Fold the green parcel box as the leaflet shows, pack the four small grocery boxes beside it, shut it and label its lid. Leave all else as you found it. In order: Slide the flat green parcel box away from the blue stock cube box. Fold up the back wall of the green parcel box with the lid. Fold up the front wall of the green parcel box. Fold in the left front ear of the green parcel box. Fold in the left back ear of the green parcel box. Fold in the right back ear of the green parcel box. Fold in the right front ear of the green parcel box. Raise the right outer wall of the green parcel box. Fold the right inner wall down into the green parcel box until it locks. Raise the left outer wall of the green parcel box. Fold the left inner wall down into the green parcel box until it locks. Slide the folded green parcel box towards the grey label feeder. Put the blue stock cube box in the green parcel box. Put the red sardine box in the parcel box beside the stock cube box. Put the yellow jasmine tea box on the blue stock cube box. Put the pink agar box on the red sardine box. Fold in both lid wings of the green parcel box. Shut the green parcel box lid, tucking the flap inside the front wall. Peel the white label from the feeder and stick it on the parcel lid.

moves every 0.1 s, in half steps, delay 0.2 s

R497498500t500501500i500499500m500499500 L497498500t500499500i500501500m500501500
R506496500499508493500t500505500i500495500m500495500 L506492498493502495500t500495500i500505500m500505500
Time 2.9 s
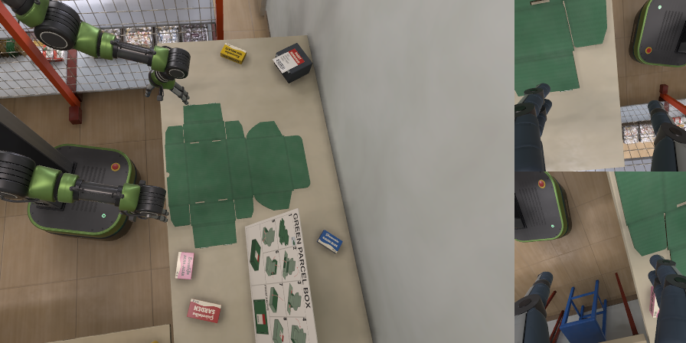C572 R429799311500600500599500489126t500425646i512574647m488574647e366712317 L442799424500600500401500511126t500575645i512426647m488426647e378713428

R521490503498518483500 L519484491484504488500t500495500i500505500m500505500
R532484503499528474500t500504500i500496500m500496500 L531474486476506479500t500495500i500505500m500505500
R538478504499534472500t500504500i500496500m500496500 L534468484473508476500t500495500i500504500m500504500
R535476504502536472500t500504500i500496500m500496500 L532462485472510474500t500497500i500502500m500502500
R535472504502538472500t500504501i500497501m500497501 L532458485473510473500t500490503i500508502m500508502
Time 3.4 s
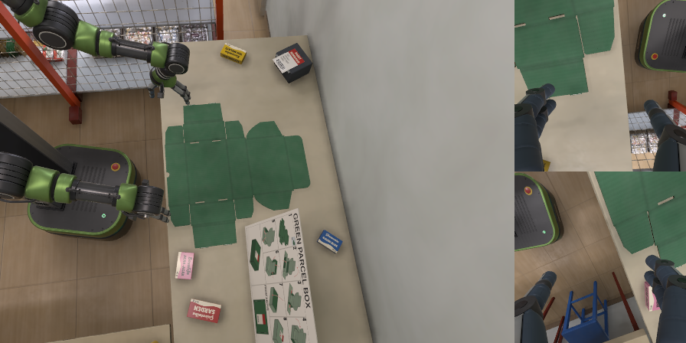C572 R434798311509600499597490478120t500431646i512568647m488568647e364713317 L446797422507599491401509513119t500569646i512432647m488432647e377713429

R531468505505538472500t500518503i500487502m500487502 L532456488473512473500t500499500i500502500m500502500
R531464505506538473500t500506501i500495501m500495501 L532452488475512472500t500489502i500508502m500508502
R528460505507538475500t500516501i500488501m500488501 L528448489478512472500t500478501i500516502m500516502
R525458504509538476500t500491497i500506498m500506498 L525444489479512470500t500498500i500502500m500502500
R521454506510538475500 L523440490479514470500t500511498i500493498m500493498
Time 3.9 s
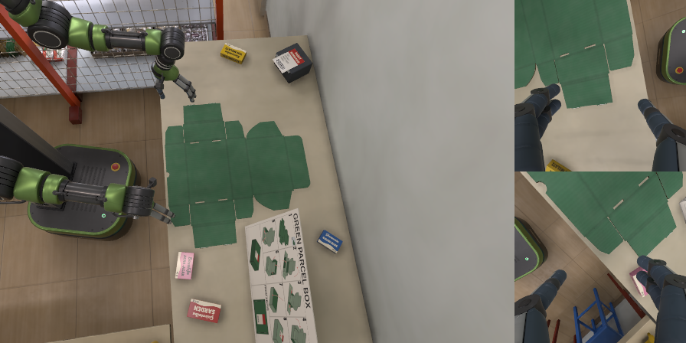C572 R442791312528596496583473452097t500444648i512558649m488558649e356717317 L453788419525592470406531518101t500559648i512440648m488440648e371716431

R518450505513538475500 L520438493479514470500t500516497
R514448506514540477500t500495499i500504499m500504499 L519434494479514468500
R514444506515538478500 L513434494482514468500
R511442509517538480500 L512430495484514466500
R508440509520538480500 L509428495485516468500
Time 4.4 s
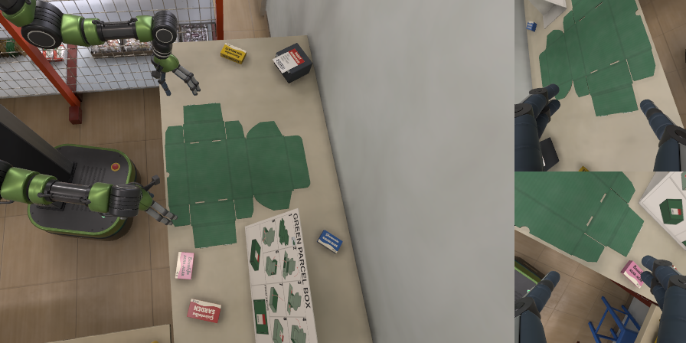C572 R447781313543590493560466428111t500435645i512563647m488563647e349720317 L459774417540579454418553520111t500565646i512437647m488437647e365718433

R504436510521536481500 L506424495486516467500
R499434511522536483500 L502424496486516467500
R498430513525534483500 L497422497488516465500
R494430514526534485500 L496420498488516465500
R489426515529534485500 L490418498491516465500
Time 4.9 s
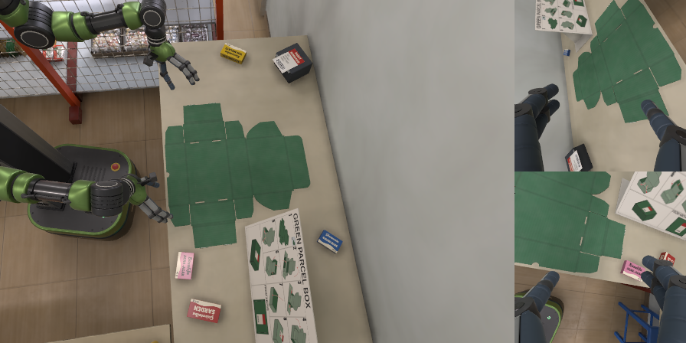C572 R448768315552585492533471410112t500434645i512564647m488564647e341722318 L461758415552562441436574522112t500565645i512437647m488437647e359720434

R488424516529532485500 L487418498492516464500
R485422519532532485500 L485418498494516466500
R482418522533530486500 L480418499495516464500
R477416523535528488500 L477416499495516464500
R473414524538526488500 L475416498498516464500
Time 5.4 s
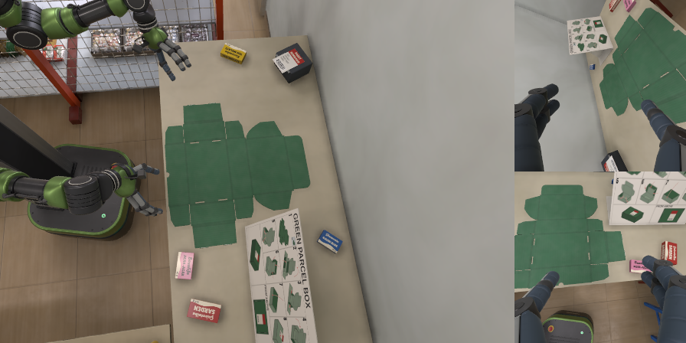C572 R447752319560580497507490401112t500434645i512564647m488564647e332723319 L459741415558544431460589523112t500565645i512437647m488437647e352722434

R478430520529518490500 L477432499499512472500
R485458513519510494500 L485460498498508483500
hold
hold
hold
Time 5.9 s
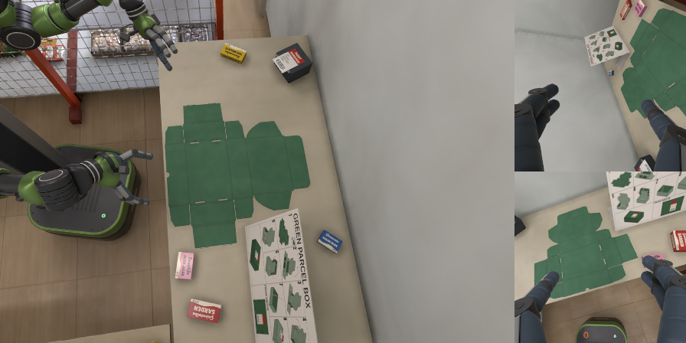C572 R443737323565576504493511401112t500434645i512564647m488564647e325724321 L455726414559531425481595525112t500565645i512437647m488437647e347723434

hold
B503498502
B511493507
B522487513
B533480520
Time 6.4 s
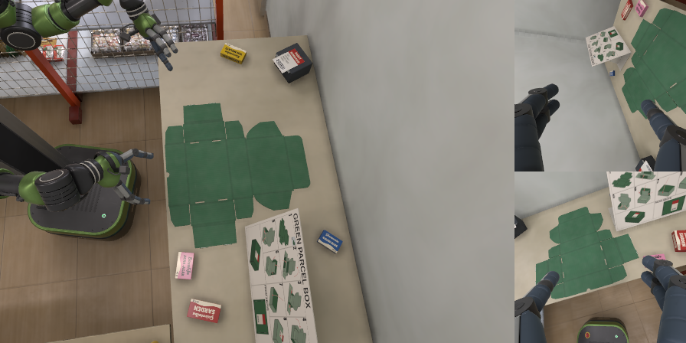C572 R444737324565576504493511401112t500434645i512564647m488564647e325724320 L456726415559531425481595524112t500565645i512437647m488437647e347723434

B542475526
B549471530
R506504495 B554468533
B557467535
B557467535
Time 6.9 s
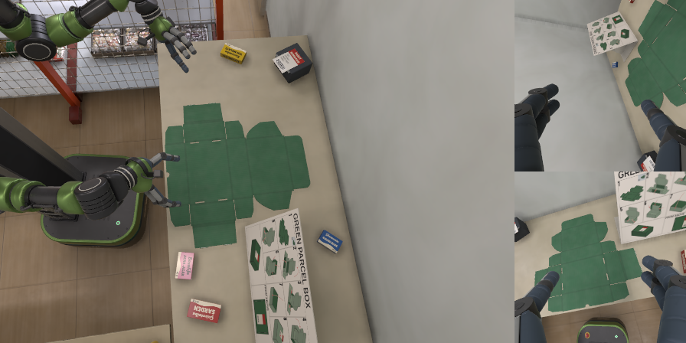C572 R467737321565576510502511401112t500434645i512564647m488564647e346724310 L471726413565531431479595523112t500565645i512437647m488437647e359723425

B554469533
B549471530
B542475526
B533480521
B523486515
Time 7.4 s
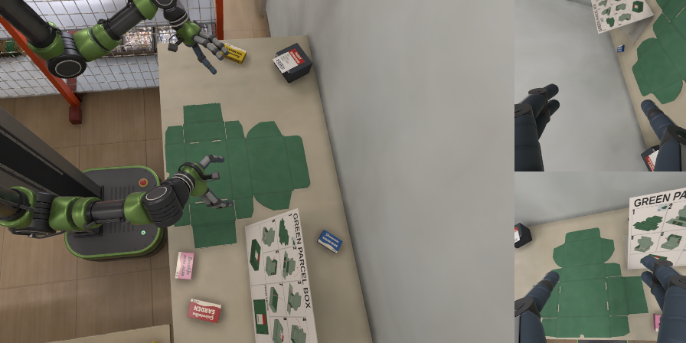C572 R499738322563576517513512402112t500434645i512564647m488564647e381724296 L493727413573531439476595520112t500565645i512437647m488437647e380723411

B512493508
hold
hold
hold
hold
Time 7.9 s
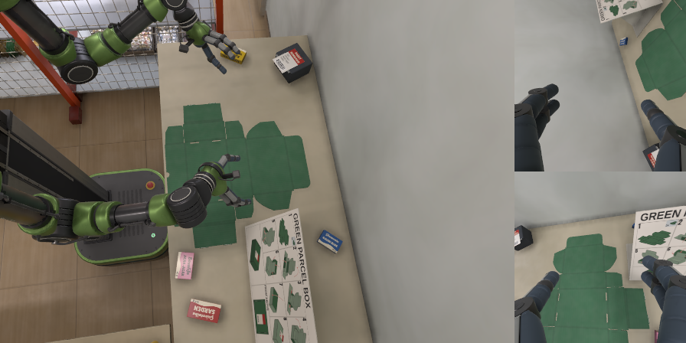C572 R508738323562576520517512402112t500434645i512564647m488564647e394724292 L499727414575531442476595519112t500565645i512437647m488437647e388723407

hold
hold
hold
hold
hold
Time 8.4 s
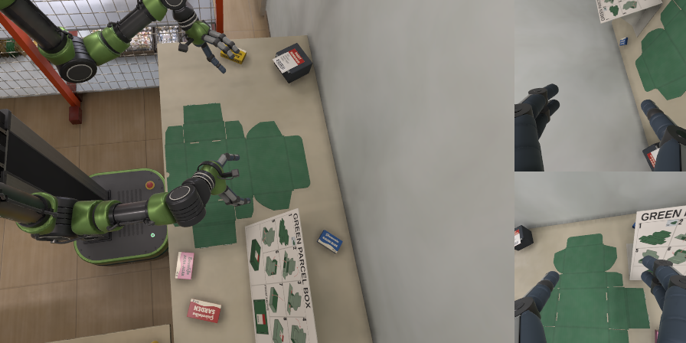C572 R509738323562576520517511402112t500434645i512564647m488564647e394724292 L499727414575531442476595519112t500565645i512437647m488437647e389723408

hold
hold
hold
hold
R499504499 L499504499
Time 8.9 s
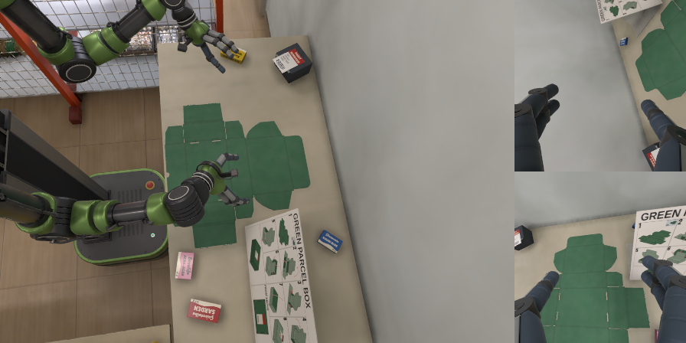C572 R508737323562576520517511402112t500434645i512564647m488564647e394724292 L498726415575531442476595519112t500565645i512437647m488437647e388723407

R497514500e500514500 L496512498e500514500
R496526498e500528500 L496526498e500528500
R496538498e503544500 L497538500e503542500
R497546500e503550500 L497548500e501550501
R500558500e500554500 L499558499e500554500
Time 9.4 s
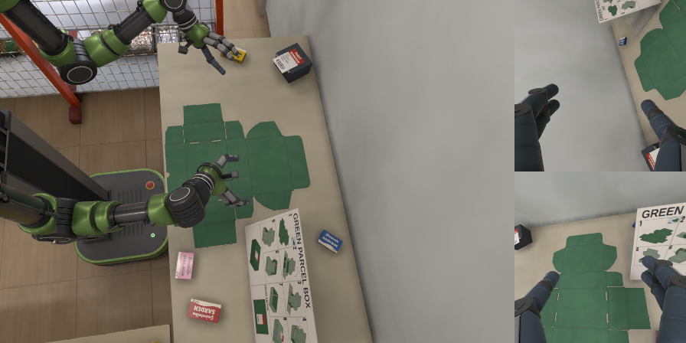C572 R508741323562576520517511402112t500434645i512564647m488564647e394725292 L498730414575531442476595519112t500565645i512437647m488437647e388725407

R500564500e497554500 L499564499e499554499
R497560500e497552500 L497560500e499552499
R496554498e500552500 L497554500e500552500
R496550498e500552500 L497550500e501552501
R497552500e503552500 L497550500e501552501
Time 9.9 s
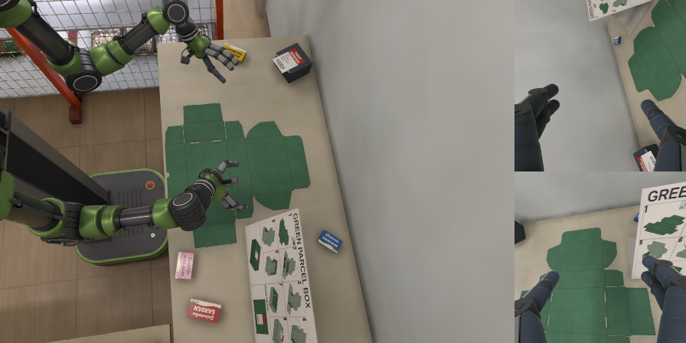C572 R508753323562576520517511402112t500434645i512564647m488564647e394736292 L498742414575531442476595519112t500565645i512437647m488437647e388736407

R499550499e503552500 L499548499e501552501
R500550500e503552500 L499550499e501552501
R499548499e503552500 L499550499e501552501
R497550500e503552500 L497552500e500552500
R497550500e501552499 L497550500e501552501
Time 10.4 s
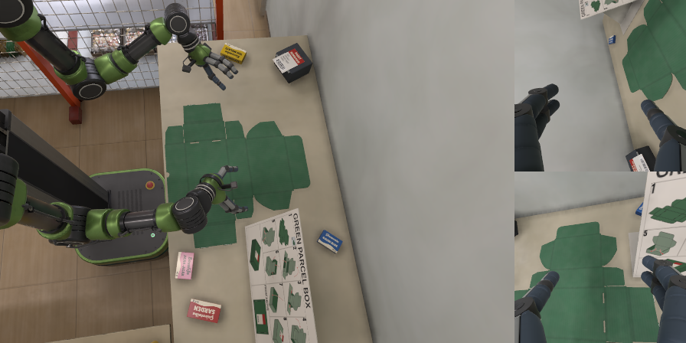C572 R508764323562576520517511402112t500434645i512564647m488564647e394748292 L498753414575531442476595519112t500565645i512437647m488437647e388747407

R497552500e500552500 L497550500e501552501
R497550500e503552500 L497548500e501552501
R499550499e503552500 L497550500e501552501
R499550499e503552500 L499550499e501552501
R499548499e503552500 L499550499e501552501
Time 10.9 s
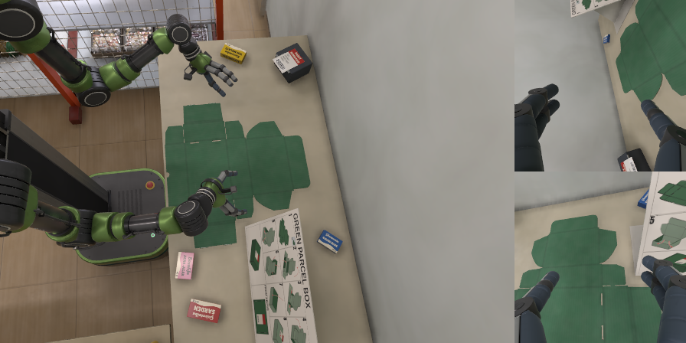C572 R508776323562576520517511402112t500434645i512564647m488564647e394759292 L498765415575531442476595519112t500565645i512437647m488437647e388758407

R497550500e500552500 L499550499e501552501
R497550500e500552500 L497550500e501552501
R497550500e503552500 L497550500e501552501
R499550499e503552500 L497550500e501552501
R499550499e503552500 L499550499e501552501
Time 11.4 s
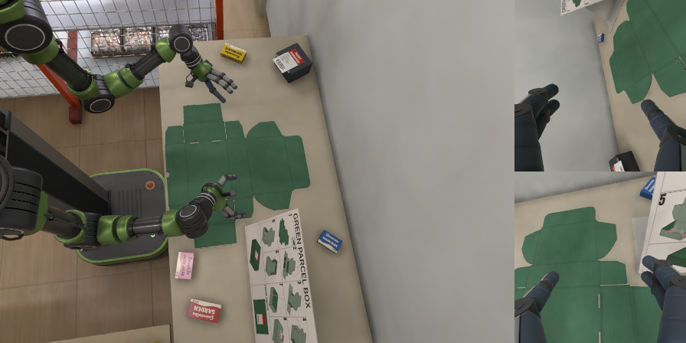C572 R508787323562576520517511402112t500434645i512564647m488564647e394770292 L498776414575531442476595519112t500565645i512437647m488437647e388769407

R499546499e503552500 L499546499e504552502
R497538500e506552500 L499536499e505550503
R499526501e506538500 L497524500e505538503
L497512500
hold
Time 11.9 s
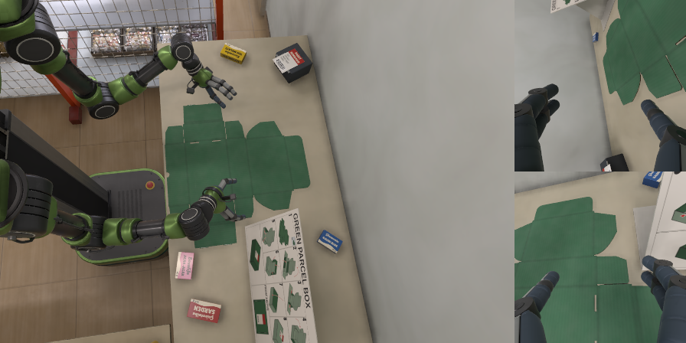C572 R508796323562576520517511402112t500434645i512564647m488564647e394781292 L498786414575531442476595519112t500565645i512437647m488437647e388780407

hold
R504540496 L507542496
R512578492 L515578492
R515600492 L518600490
R510592494500502500500 L513590491
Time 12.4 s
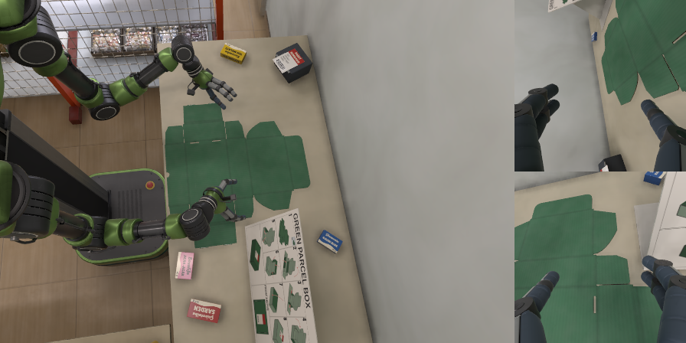C572 R509800323562576520517511402112t500434645i512564647m488564647e394784292 L499790414575531442476595519112t500565645i512437647m488437647e388783407

R501572499 L503572492
R490552504 L494554490
R480530510 L482532486
R474514513 L478516482
R475512511 L480508483
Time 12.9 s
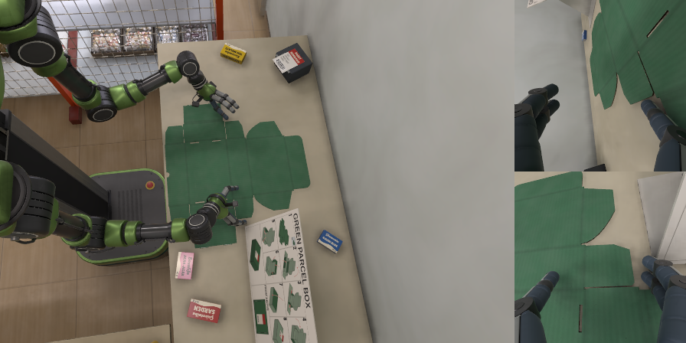C572 R510817323562576519516511402112t500434645i512564647m488564646e392784292 L501806412575531441476595519110t500564646i512437647m488437647e386783406

Lt500505499
Rm500496501 Lt500507499
Rm500495502 Lt500508498
Rm500494502 Lt500509498
Lt500510498
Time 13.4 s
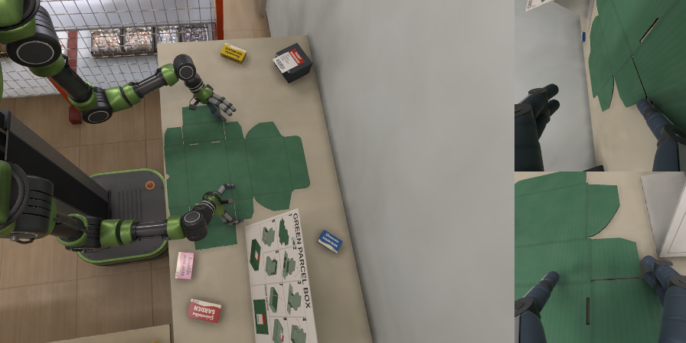C572 R507818324563575518517509402114t500434645i512564647m488568645e389784292 L498807410575531442476595519106t500560647i512437647m488437647e383784404

Rm500493502 Lt500511497 B493505500
Rm500492502 Lt500512497 B482513500
Lt500513496 B469523499
Rm500490503 Lt500515496 B459530499
Rm500488503 Lt500516495 B453535499
Rm500488504 Lt500516495 B452535500
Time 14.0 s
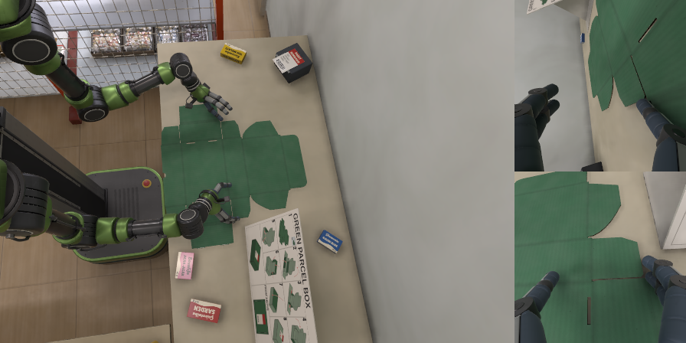C572 R502818327563576517517508402115t500434645i512564647m488569645e382784296 L493807413575531442476595520106t500560647i512437647m488437647e376784408

Rm500488503 Lt500516495 B456532500
Lt500515495 B465526500
B477518499
Lt500516495 B489508499
Lt500515495
